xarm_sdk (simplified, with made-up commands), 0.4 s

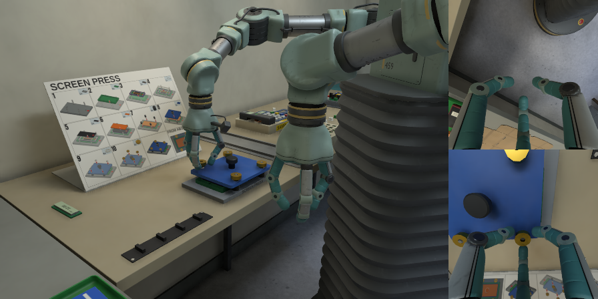R 581 -97 860, 0 0 -100, 99 12 0, 35, tips 0 -25 146, 22 13 146, -23 13 147. L 452 291 921, 0 0 -100, -96 -29 0, 36, tips 0 26 146, 23 -13 147, -23 -13 147. Base. Camera 675 832 1229, -16 -93 -34, -99 16 0
right.set_servo_cartesian([581.0, -97.5, 860.2, 179.7, -0.1, 96.9])
right.set_gripper_position(210)
right.move_thumb(0.0, -25.5, 146.5)
right.move_index(21.7, 12.7, 146.3)
right.move_middle(-22.5, 13.1, 146.6)
left.set_servo_cartesian([451.8, 290.8, 921.4, 179.8, 0.3, -73.3])
left.set_gripper_position(218)
left.move_thumb(0.0, 26.2, 146.2)
left.move_index(22.7, -13.4, 146.5)
left.move_middle(-22.9, -12.7, 146.8)
base.move(0.0, 0.0, 0.0)

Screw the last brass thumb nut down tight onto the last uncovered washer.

right.set_servo_cartesian([581.1, -97.5, 860.5, 179.7, 0.0, 99.4])
right.set_gripper_position(197)
right.move_thumb(0.0, -23.0, 146.4)
right.move_index(19.8, 11.7, 146.3)
right.move_middle(-20.6, 11.7, 146.5)
left.set_servo_cartesian([451.9, 290.8, 921.3, 179.9, 0.3, -73.3])
left.set_gripper_position(220)
left.move_thumb(0.0, 26.7, 146.2)
left.move_index(22.7, -13.6, 146.5)
left.move_middle(-22.9, -12.7, 146.4)
base.move(0.0, 0.1, 0.0)
